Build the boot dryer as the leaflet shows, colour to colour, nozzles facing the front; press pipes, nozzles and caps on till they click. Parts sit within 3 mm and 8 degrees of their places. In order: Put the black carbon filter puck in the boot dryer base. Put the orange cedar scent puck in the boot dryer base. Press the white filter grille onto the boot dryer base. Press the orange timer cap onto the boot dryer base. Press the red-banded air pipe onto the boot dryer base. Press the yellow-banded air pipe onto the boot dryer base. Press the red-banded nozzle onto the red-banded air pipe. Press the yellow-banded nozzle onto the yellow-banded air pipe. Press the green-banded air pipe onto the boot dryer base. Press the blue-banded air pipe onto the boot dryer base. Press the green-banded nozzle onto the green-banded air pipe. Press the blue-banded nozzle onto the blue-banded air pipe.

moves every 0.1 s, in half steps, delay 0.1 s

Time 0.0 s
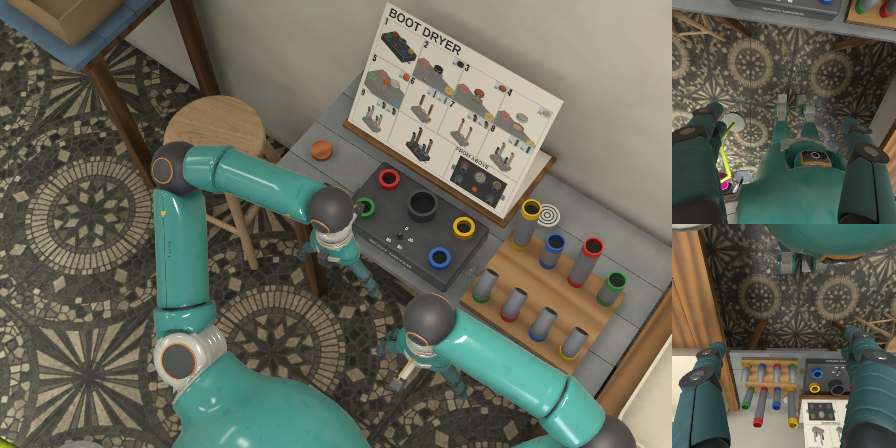C563 R511835351499600500418499557126t500425646i512574647m488574647e569800310 L475844400500600501582501443126t500575645i512426647m488426647e410804430

hold
R500494500e504506516 L500494498e510510510
R498478498e511512540 L500478498e524518520
R498462498502500498500e509506552 L500460500502500500500e532514521
R498452498e503496550 L498450498e532506517
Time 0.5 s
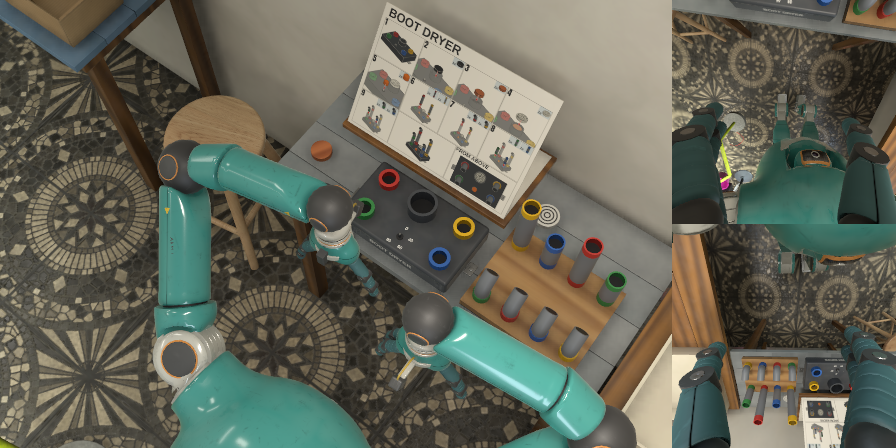C563 R510832350500600500418499557126t500425646i512574647m488574647e570801314 L475840399500600501582501443126t500575645i512426647m488426647e413806432

R498448500e499490542 L498448498e530500511
R500454500e497488534 L500456500500500500500e526498508
R502468502e500490524 L502470502498500500500e520498506
R504488504498500502500e502496514 L502490502e510502504
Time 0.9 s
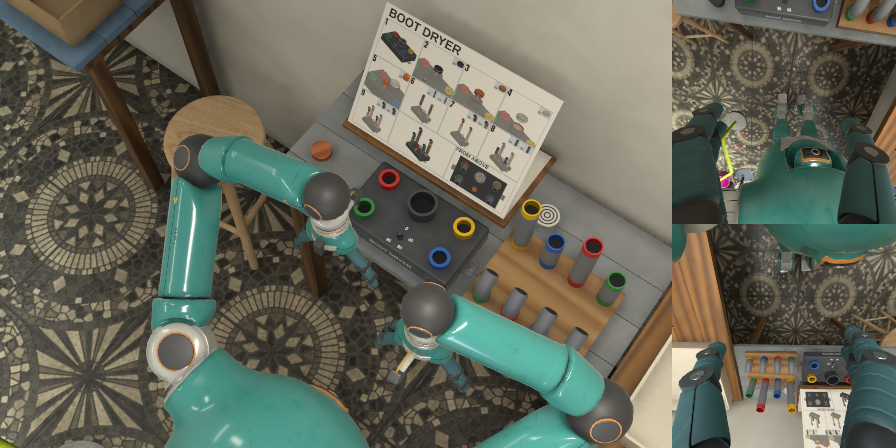C563 R510821350500600501418499557126t500425646i512574647m488574647e570800323 L475830399501600502582500443126t500575645i512426647m488426647e419806435

R502502504 L502504502498500502500
hold
hold
hold
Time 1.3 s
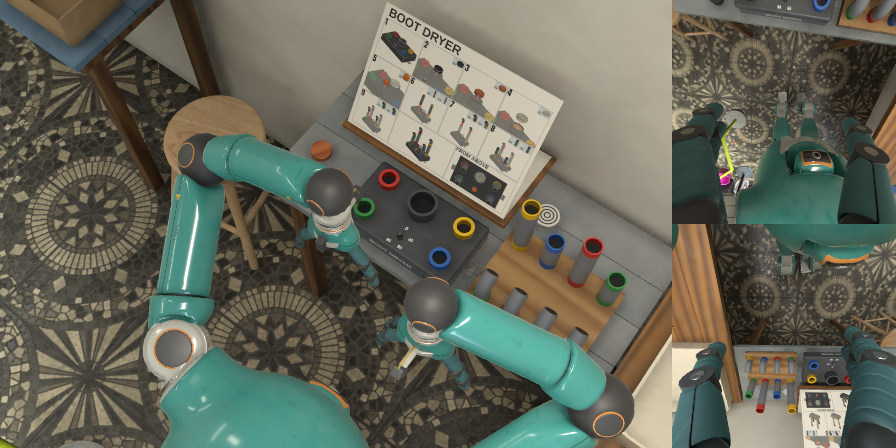C563 R511821351499600500418499557126t500425646i512574647m488574647e571800325 L476830400500600500582501443126t500575645i512426647m488426647e421807436

hold
L500498500 B503502499
B510507498
B519514496
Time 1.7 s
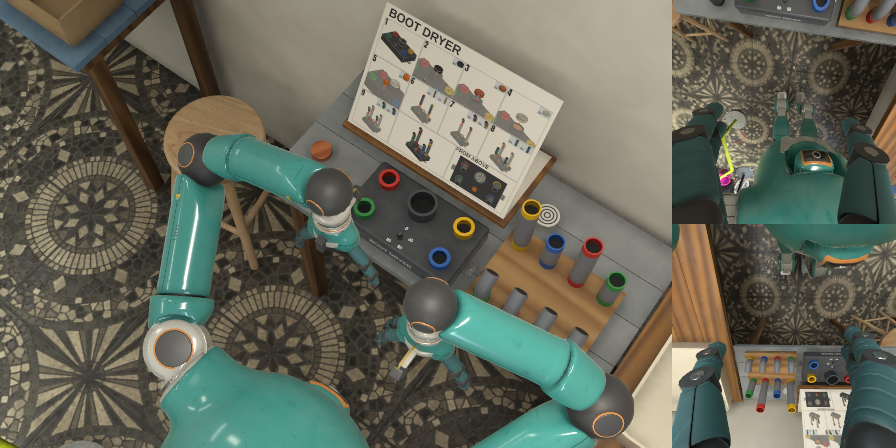C563 R511821351499600500418499557126t500425646i512574647m488574647e571799325 L476830400500600501582501443126t500575645i512426647m488426647e421806436

B527520495
B534525493
B540529492
B544532491
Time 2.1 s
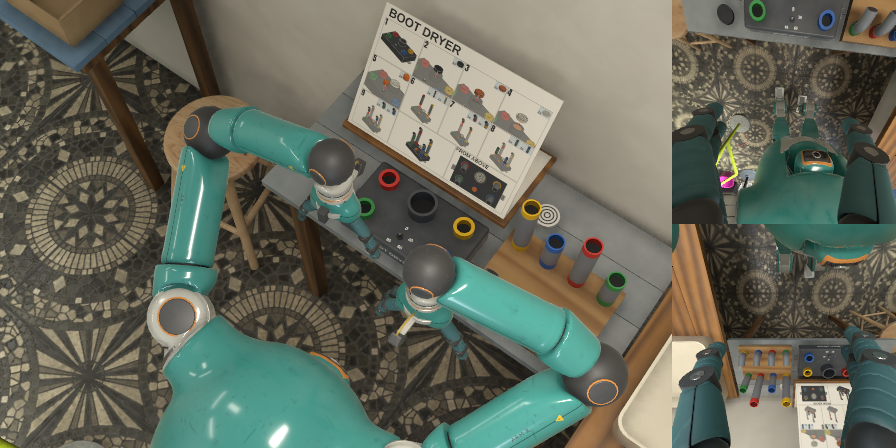C563 R511821366499600500419499559126t500425646i512574647m488574647e570799336 L477830415500600501581501442126t500575645i512426647m488426647e422806450

B547534490
B549535490
B549534490
B547533490
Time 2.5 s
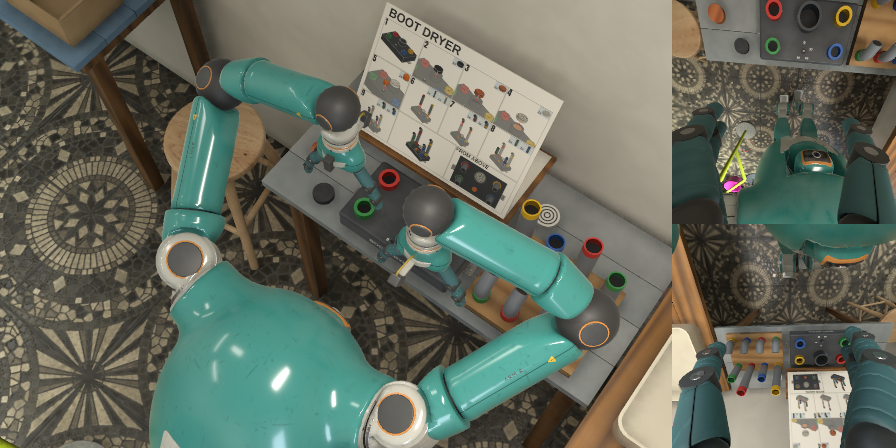C563 R512821389499600500421499561126t500425646i512574647m488574647e571799358 L479830440500600501579501439126t500575645i512426647m488426647e426806475

B543531491
B539528492
B533524493
B526519494
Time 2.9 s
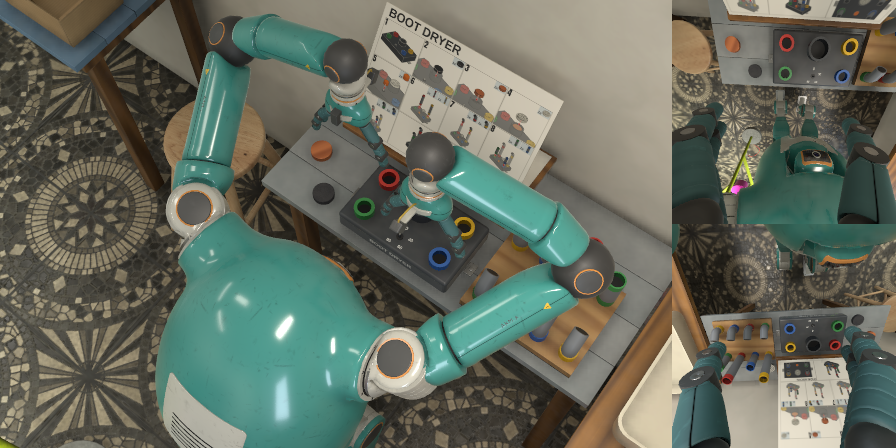C563 R514821410499600500423499563126t500425646i512574647m488574647e572799377 L483830461500600501578500437126t500575645i512426647m488426647e430806499

B518513496
B509507498
hold
hold
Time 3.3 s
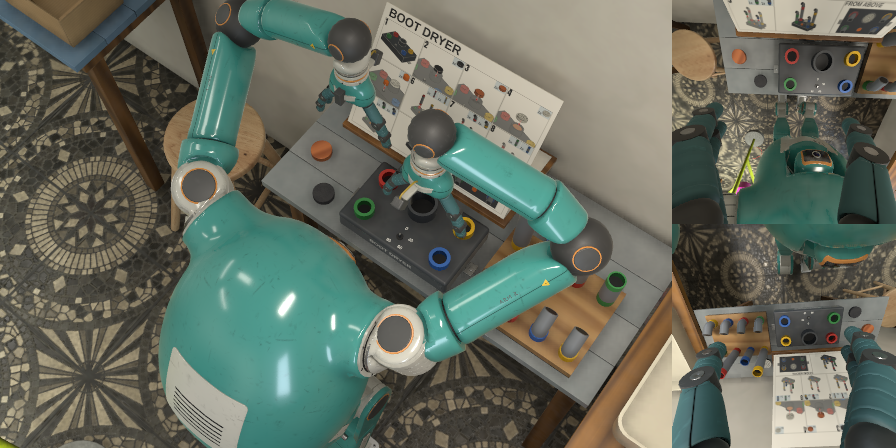C563 R515821418499600500423500564126t500425646i512574647m488574647e572799386 L484830470500600500577500436126t500575645i512426647m488426647e432806509

hold
hold
hold
hold
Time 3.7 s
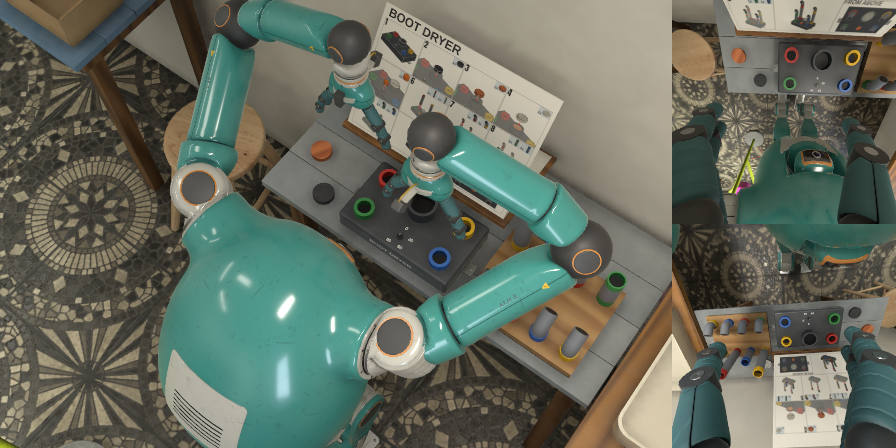C563 R515821417499600500423499564126t500425646i512574647m488574647e572799386 L484830469500600501577501436126t500575645i512426647m488426647e432806509

hold
hold
hold
hold
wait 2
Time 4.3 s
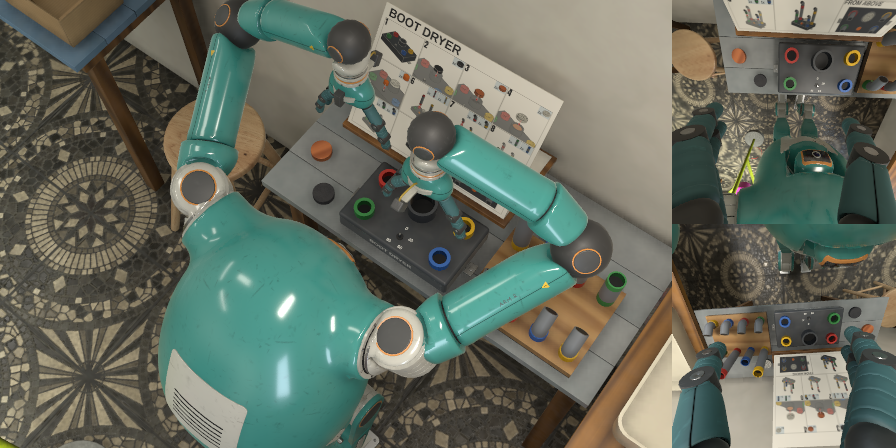C563 R515821417499600500423499564126t500425646i512574647m488574647e572799386 L484830469500600501577501436126t500575645i512426647m488426647e432806509

L494520504500484500500t500497500i500503500m500503500e476492502
L488544508500466500500t500488500i500512500m500512500e448484505
L480570514500446500500t500488500i500512500m500512500e436490507
L474590516500430500500t500490500i500511500m500511500e436510513
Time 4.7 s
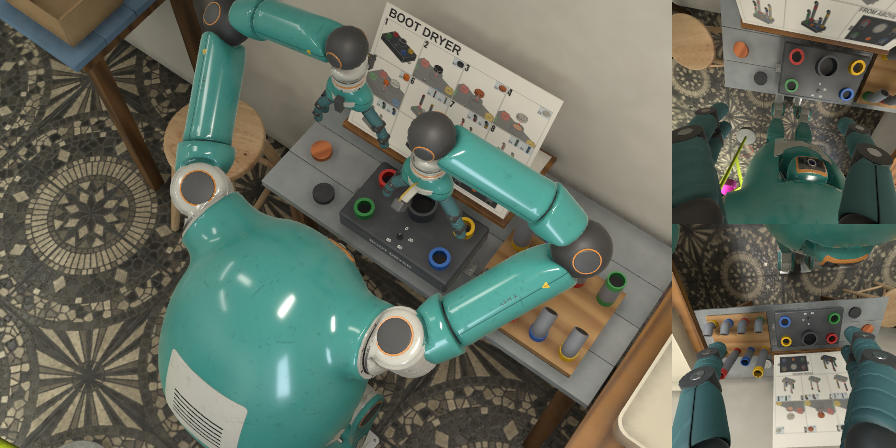C563 R515821417499600500423499564126t500425646i512574647m488574647e572799386 L482836470500600501587500450116t500567646i512434647m488434647e427805510

L470600519500422500500t500493500i500511500m500511500
L470604521498420502500t500494500i500511500m500511500
L470604519498418500500t500495500i500511500m500511500
L470602519500418500500t500494500i500511500m500511500
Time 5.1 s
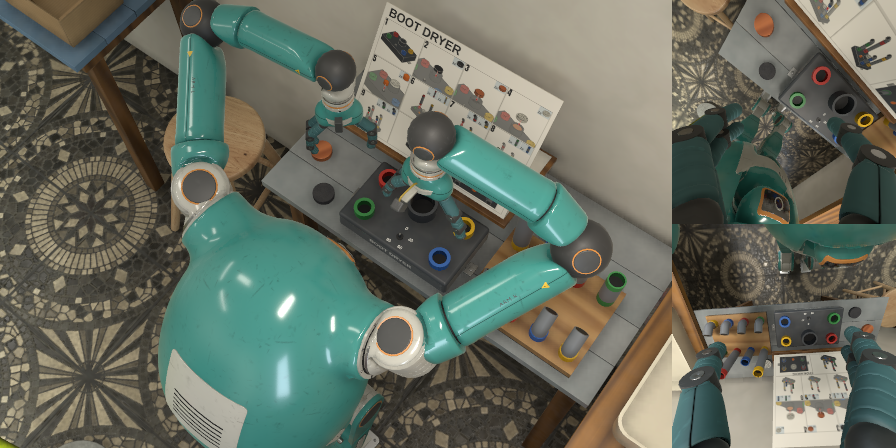C563 R515821417499600500423499564126t500425646i512574647m488574647e572799386 L476858474499600500600501506092t500557646i512448647m488448647e415809512

L470602519500418500500t500493500i500511500m500511500
L472604518500418502500t500492500i500504500m500504500
L472604518500418502500t500491500i500504500m500504500
L472604518500418500500t500491500
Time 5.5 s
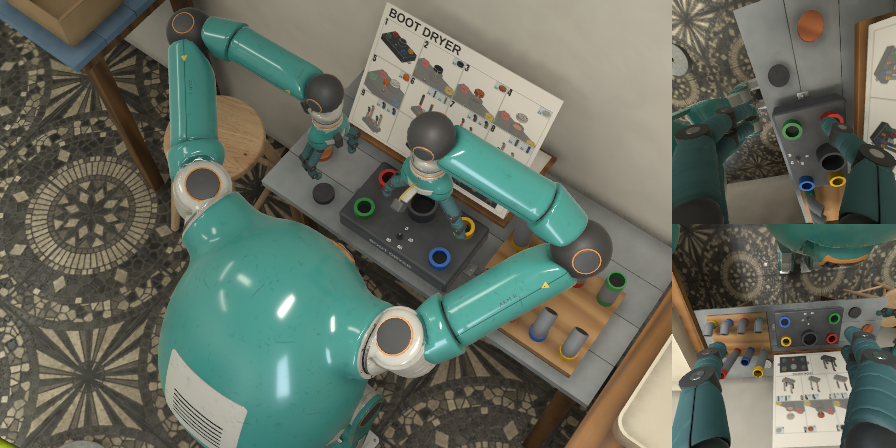C563 R515821417499600500423499564126t500425646i512574647m488574647e572799386 L470880478499600500578501562074t500549646i512458647m488458647e406818515

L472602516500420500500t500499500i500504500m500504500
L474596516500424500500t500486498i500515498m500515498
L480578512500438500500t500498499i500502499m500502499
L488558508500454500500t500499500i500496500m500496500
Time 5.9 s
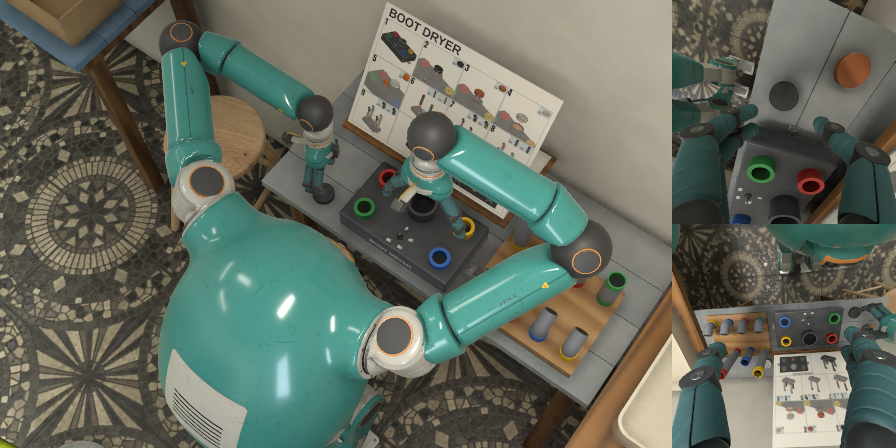C563 R515821417499600500423499564126t500425646i512574647m488574647e572799386 L464902482500600499532501595055t500538645i512467646m488467646e400828516

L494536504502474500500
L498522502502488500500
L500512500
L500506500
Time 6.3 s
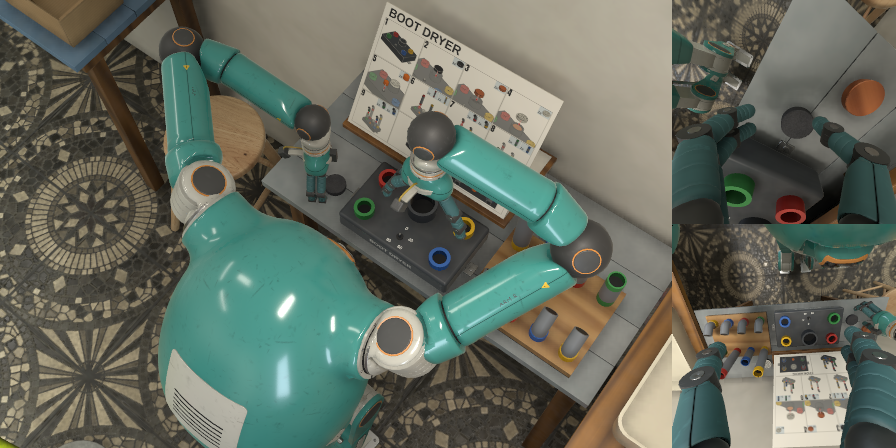C563 R515821417499600500423499564126t500425646i512574647m488574647e572799386 L463909482500600500515500599063t500541646i512460647m488460647e399833516

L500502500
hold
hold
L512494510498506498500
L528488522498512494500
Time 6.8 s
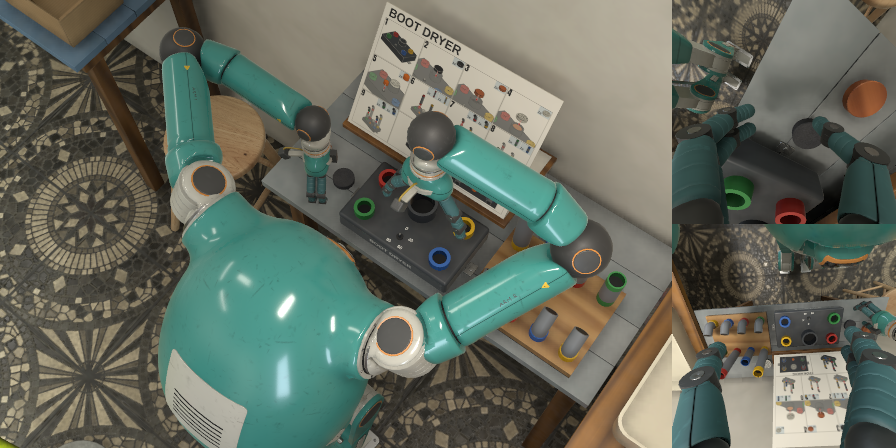C563 R515821417499600500423499564126t500425646i512574647m488574647e572799386 L463909482500600500515500599064t500541646i512460647m488460647e399833516

L543482531498516490500e506488500
L549482535498520490500e508488502
L539496529498518492500
L524510520500512494500
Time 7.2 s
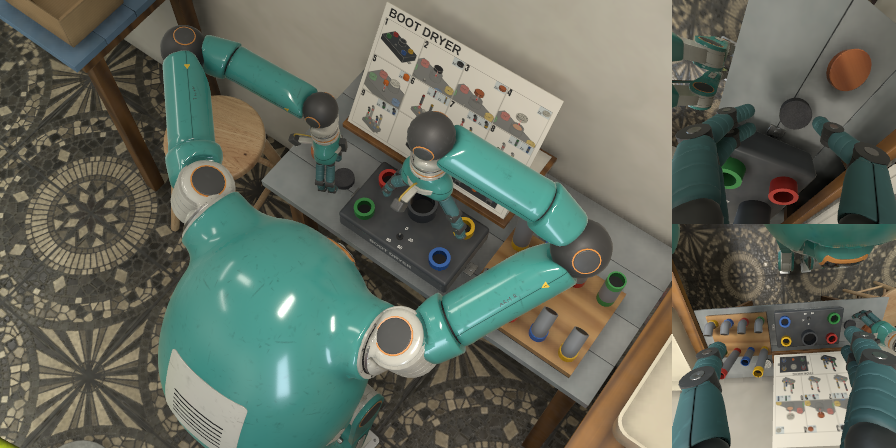C563 R515821417499600500423499564126t500425646i512574647m488574647e572799386 L471906488505600498526501596064t500541646i512460647m488460647e400831516

L510514508500506496500
L502512502
L500508500
L500506500
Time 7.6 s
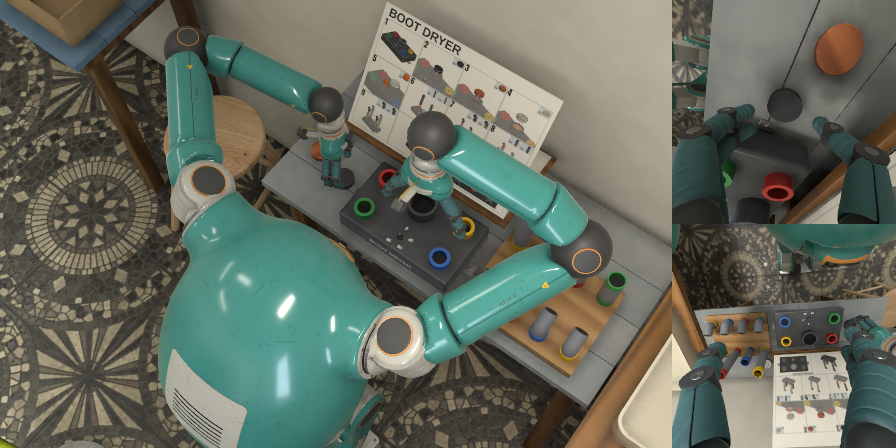C563 R515821417499600500423499564126t500425646i512574647m488574647e572799386 L474908491508600497532500595064t500541646i512460647m488460647e401833516

hold
hold
hold
L502512500
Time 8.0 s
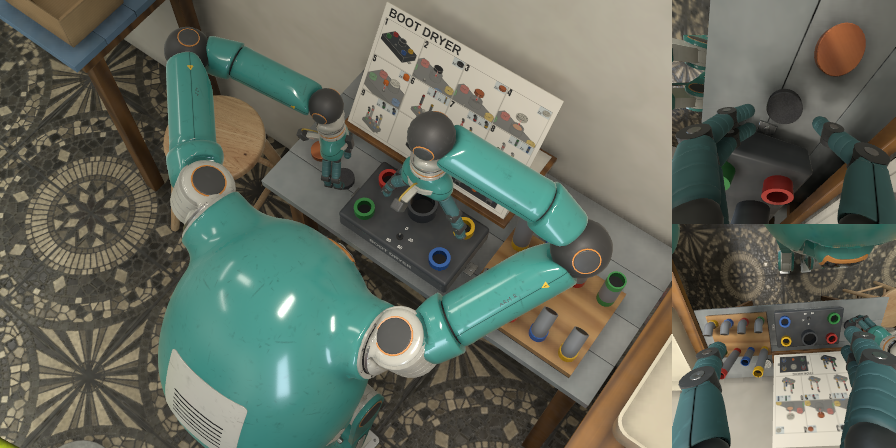C563 R515821417499600500423499564126t500425646i512574647m488574647e572799386 L474909491508600497532500595064t500541646i512460647m488460647e401833516

L502526502
L502536502
L500538502
L500530500500500498500t500492499i500506500m500506500
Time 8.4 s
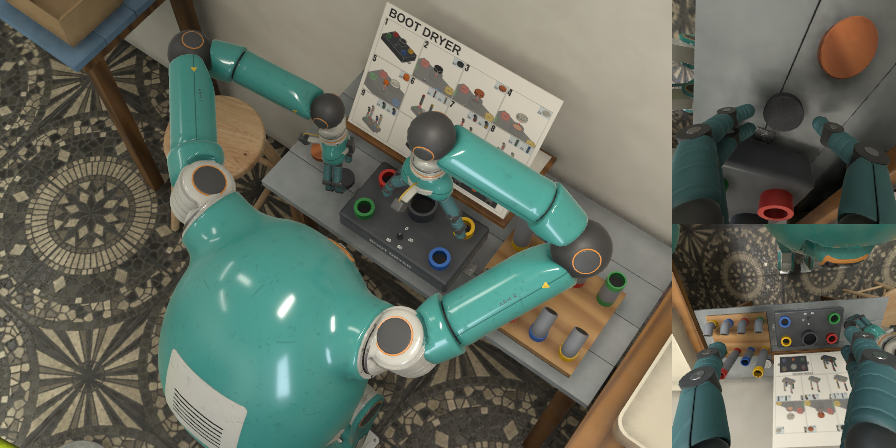C563 R515821417499600500423499564126t500425646i512574647m488574647e572799386 L475915491508600497532500595064t500541646i512460647m488460647e402836516

L500520500t500498500i500502500m500502500
L500510500t500489498i500509499m500509499
Lt500502500i500499500m500499500
Lm500498500
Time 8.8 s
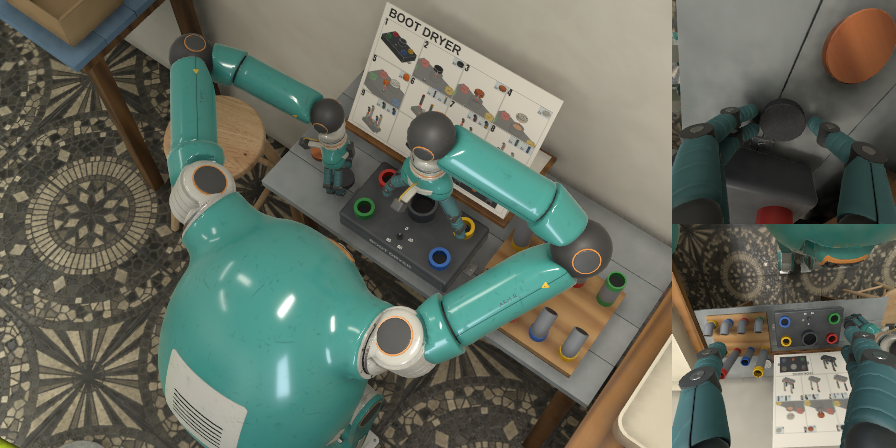C563 R515821417499600500423499564126t500425646i512574647m488574647e572799386 L475919491509600497532500595051t500533645i512465646m488466646e402839516

hold
Lt500495500i500504500m500505500
Lt500495500
L502498498t500495500
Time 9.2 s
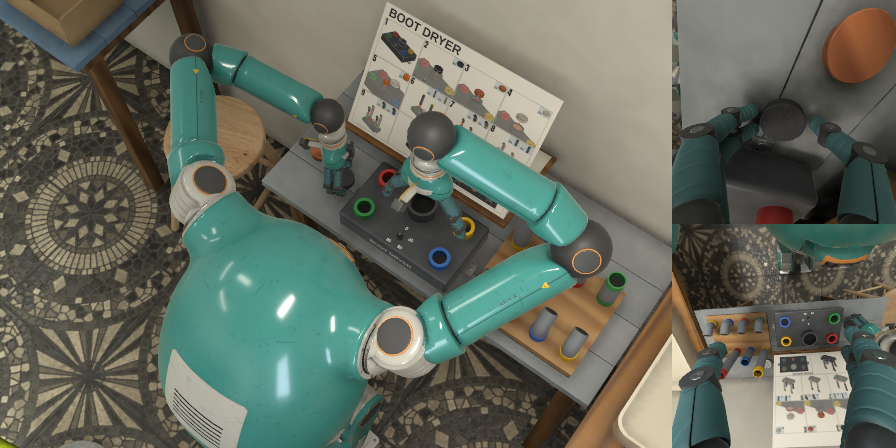C563 R515821417499600500423499564126t500425646i512574647m488574647e572799386 L475919491509600497532500595053t500535645i512465646m488465647e403839516

Lt500495500i500505500m500505500
Lt500495500i500505500m500505500
Lt500499500i500500501m500501500
Lt500486496i500510498m500510498
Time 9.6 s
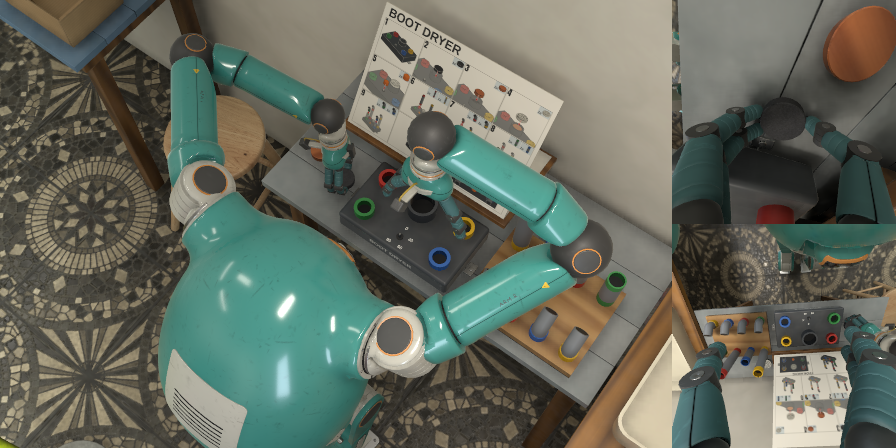C563 R515821417499600500423499564126t500425646i512574647m488574647e572799386 L475918491509600497532500595045t500531646i512469647m488470647e403839517

L500498500t500472489i500522493m500521493
L498480502t500464484i500529490m500528490
L500456500500498500500t500467486i500527491m500527491
L510428494500496502500e506460500
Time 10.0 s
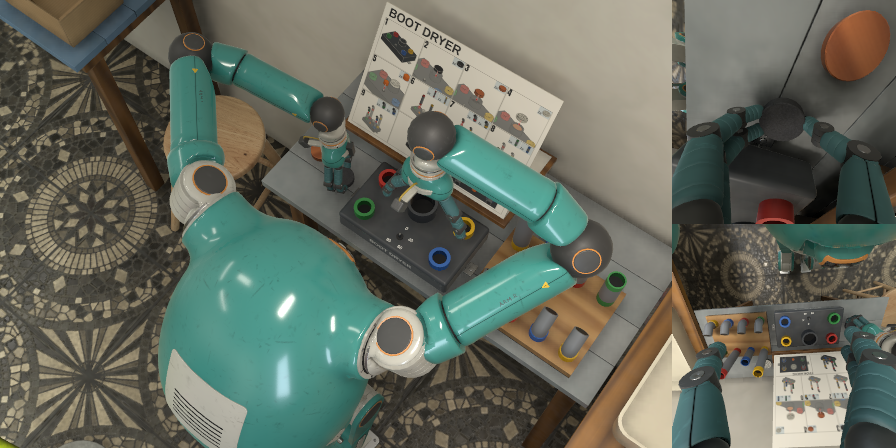C563 R515821417499600500423499564126t500425646i512574647m488574647e572799386 L475916491509600497532500595040t500528644i512471646m488471646e402838516

L522412486498494502500t500469488i500526492m500526492e520454500
L545414471498492500500t500470488i500525492m500525492
L565430459498492500500
L579446451500492502500t500471489i500524493m500524493
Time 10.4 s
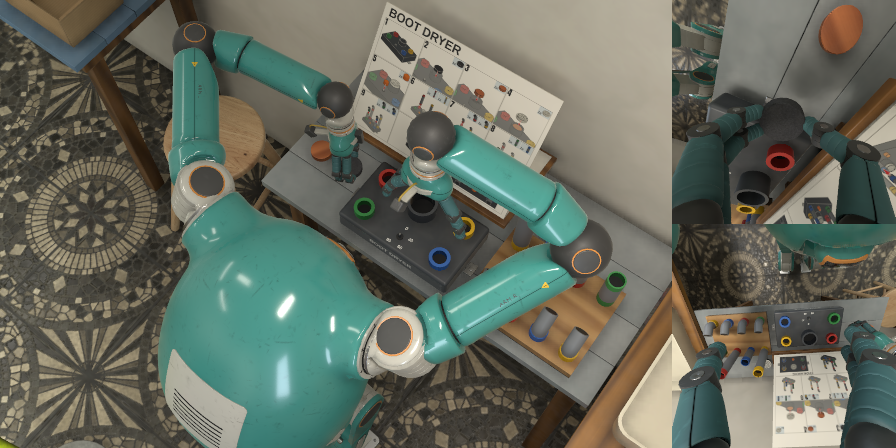C563 R515821417499600500423499564126t500425646i512574647m488574647e572799386 L482898486509600496527501596040t500528645i512471646m488471646e406830517

L585458448500492502500
L589468446498492502500e610488484
L591476444498492500500t500472489
L591482444500492500500
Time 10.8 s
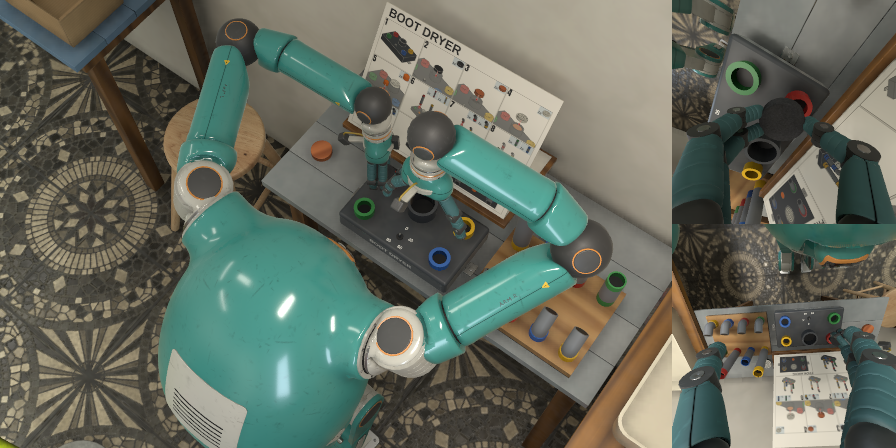C563 R515821417499600500423499564126t500425646i512574647m488574647e572799386 L500890475507600496521502598041t500528645i512471646m488471646e429828515

L585488448500492500500
L565500459498494500500
L544510473498496498500
L522516488
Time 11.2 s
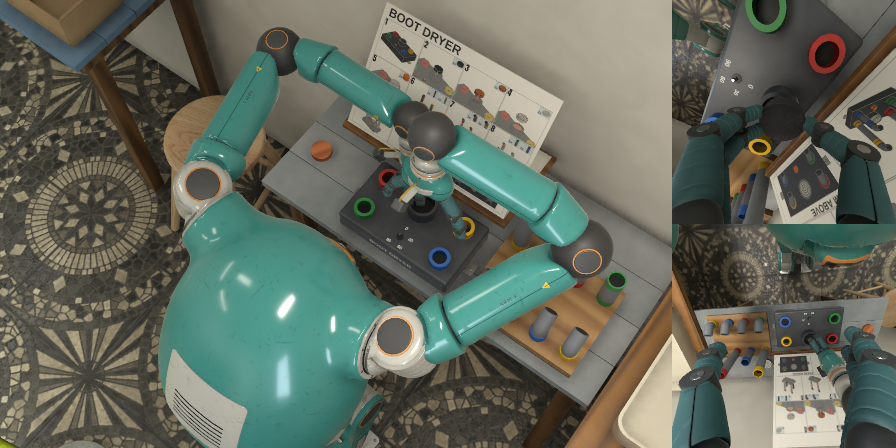C563 R515821417499600500423499564126t500425646i512574647m488574647e572799386 L517888465507600496516503599041t500528644i512471646m488471646e449827509

L506516496
L500512500
L500508500
hold
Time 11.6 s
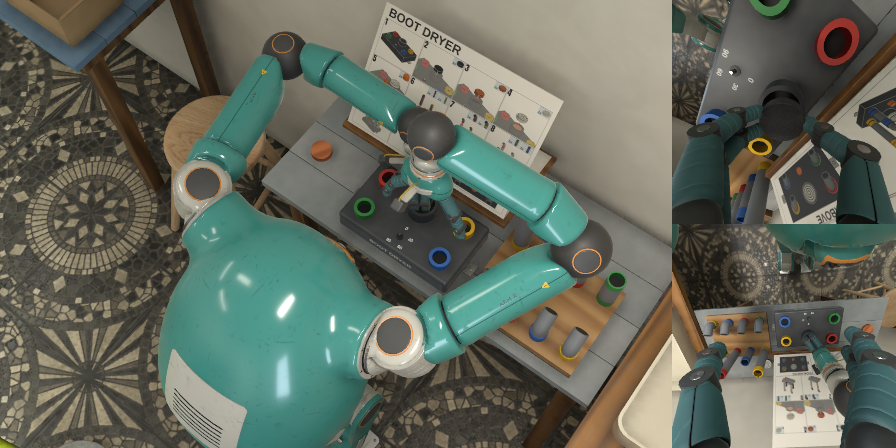C563 R515821417499600500423499564126t500425646i512574647m488574647e572799386 L518891464508600496516503599041t500528644i512471646m488471646e451829507

hold
hold
L500512496
L500524494502500500500
L500530494
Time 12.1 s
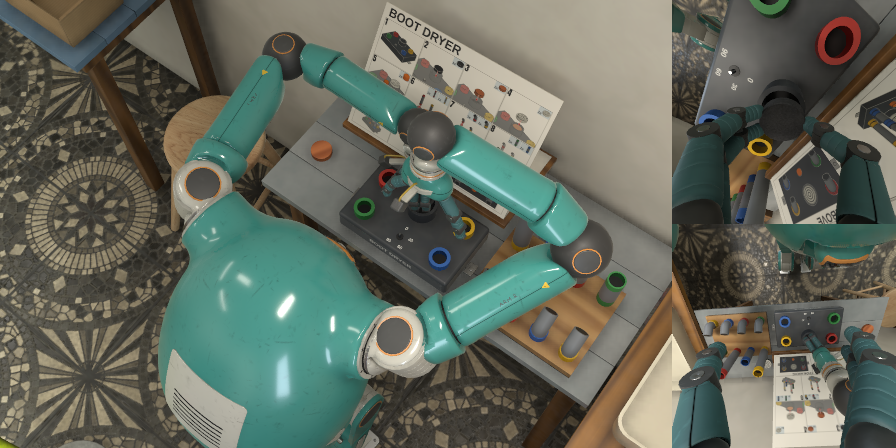C563 R515821417499600500423499564126t500425646i512574647m488574647e572799386 L518892464508600496516503599041t500528644i512471646m488471646e452830507

L500524498t500479493i500518495m500518495
L500514500t500493498i500506499m500506499
Lt500501500i500499500m500499500
L500504502t500502500i500498500m500498500
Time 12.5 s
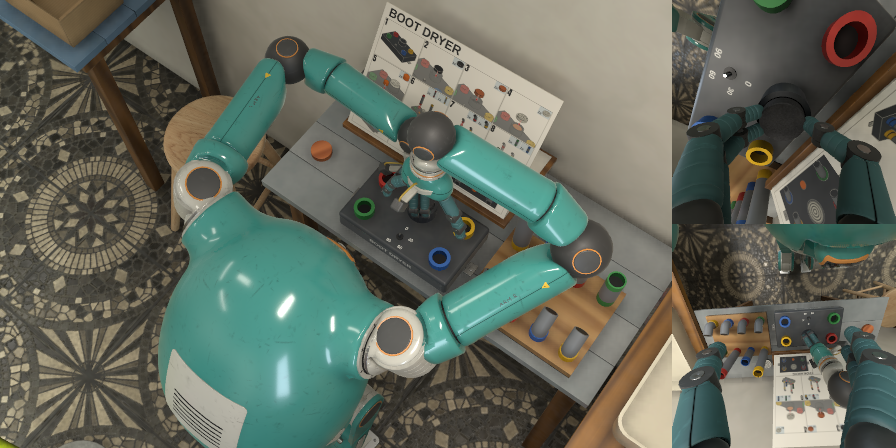C563 R515821417499600500423499564126t500425646i512574647m488574647e572799386 L518897463508600496516502599042t500529645i512471646m488471646e452832507

Lt500502500i500496500m500497500
L500502500t500503500i500495501m500496500
Lt500505500i500493501m500495500
Li500491501
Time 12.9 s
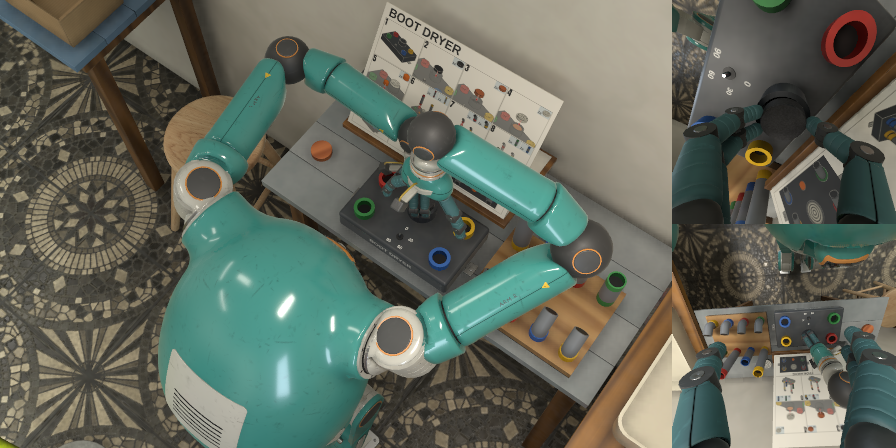C563 R515821417499600500423499564126t500425646i512574647m488574647e572799386 L519897464508600496516502599047t500533645i512469645m488468646e452833507

Li500492501m500497500
Li500498500
Lt500501501i500501500
L498498502t500504501i500499500m500496500
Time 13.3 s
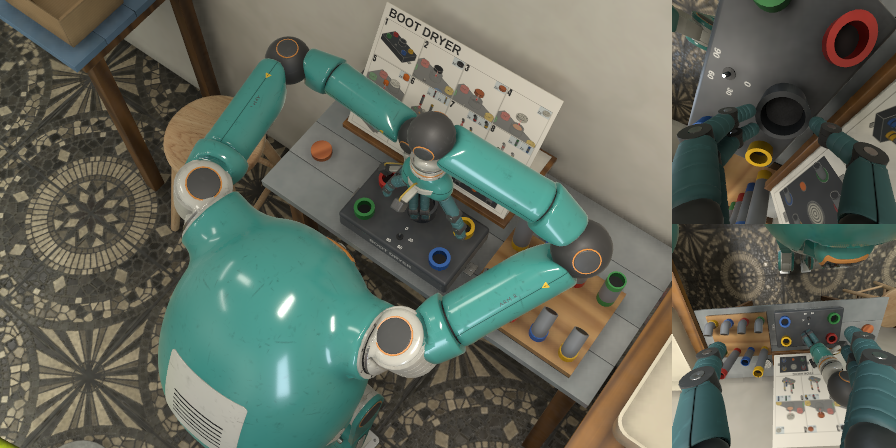C563 R515821417499600500423499564126t500425646i512574647m488574647e572799386 L519897463508600496516502599057t500537645i512461647m488464646e452833507

L496488504
L488478510
L470476527500500502500
L449480545e442478525
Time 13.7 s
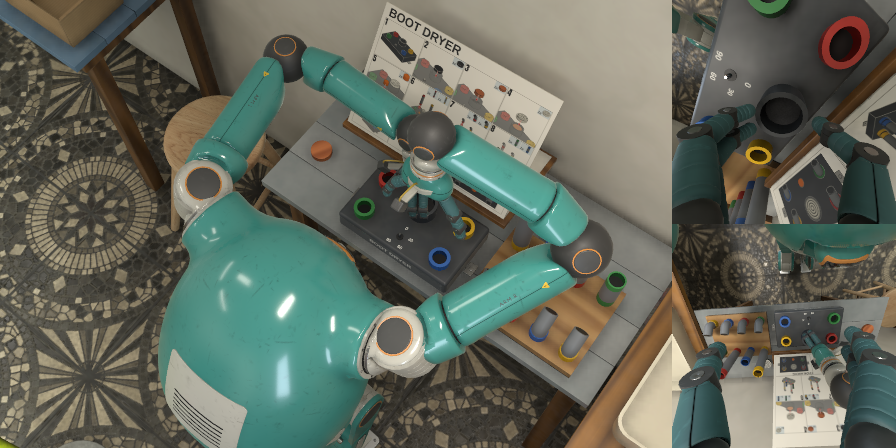C563 R515821417499600500423499564126t500425646i512574647m488574647e572799386 L517895464508600497516502599062t500540646i512461647m488461646e451831508

L431486559500500504500
L423488567502500504500
L421490569
L421494569502500504500
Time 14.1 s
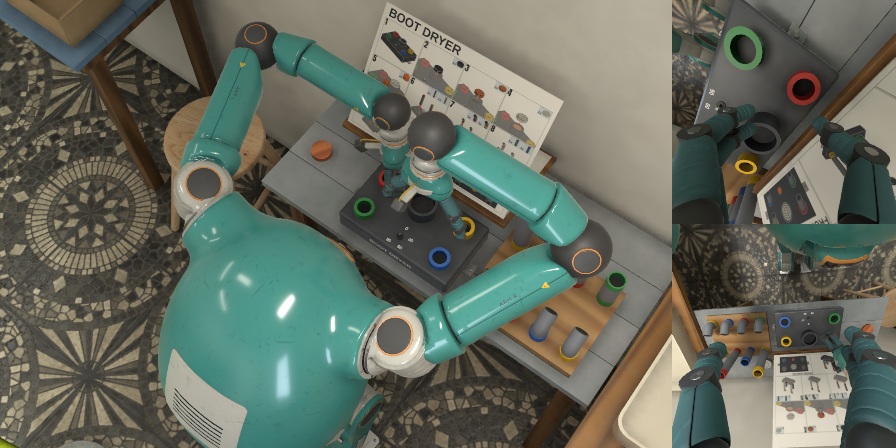C563 R515821417499600500423499564126t500425646i512574647m488574647e572799386 L504891476506600497516502599063t500541646i512461647m488460646e435828514

L421498569
L421500569
L421504569502498504500
L421510569e414486492
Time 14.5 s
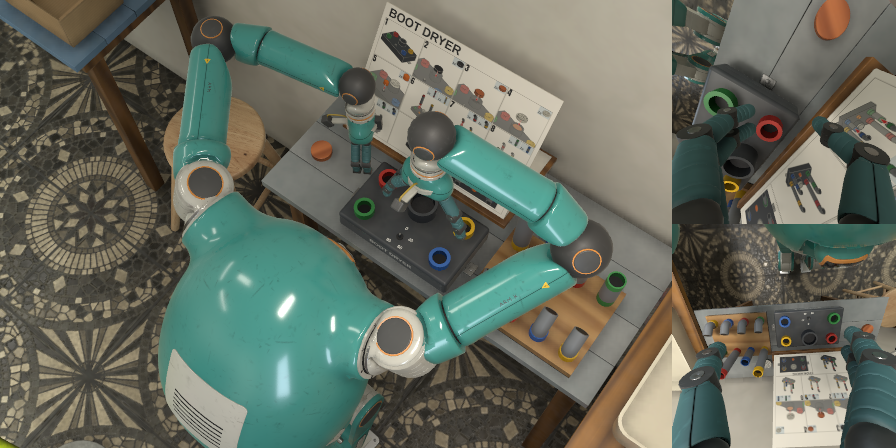C563 R515821417499600500423499564126t500425646i512574647m488574647e572799386 L486890491505600498516501599063t500541646i512461647m488460646e414826516

L421520567502500504500
L427530565
L437550555502500504500
L453564543
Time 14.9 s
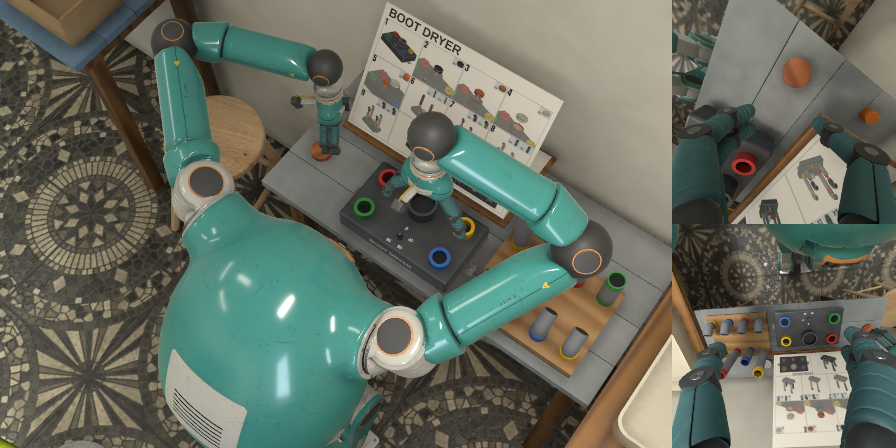C563 R515821417499600500423499564126t500425646i512574647m488574647e572799386 L470894505502600499515501599063t500541646i512461647m488460646e395825514

L472562524
L488550510502500502500
L498532502
L500520500
